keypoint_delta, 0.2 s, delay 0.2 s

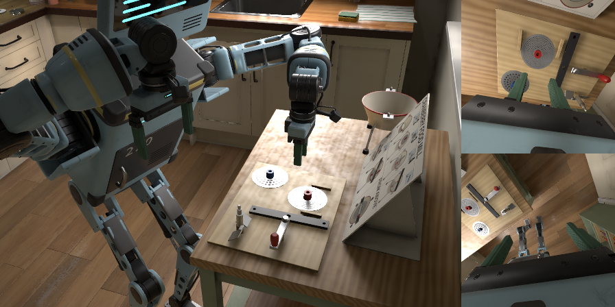R -149 464 766, 0 100 0, -67 0 -75, 110. L 167 694 1032, 0 100 0, -40 0 -92, 43. Base. Camera 853, -2 55 84, 100 4 0

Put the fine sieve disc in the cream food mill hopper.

R500500500 L523562494506500499497500502 B500500500
